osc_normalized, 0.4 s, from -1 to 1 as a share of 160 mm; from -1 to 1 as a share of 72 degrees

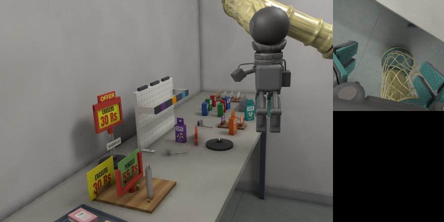R 455 294 295, 0 0 -100, 0 -100 0, 112. Base. Camera 501 1055 539, 25 -93 -26, -97 -25 -6

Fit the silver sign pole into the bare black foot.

[0.002, -0.007, -0.003, 0.000, 0.000, 0.000, -1.00, 0.177, 0.006, 0.057]
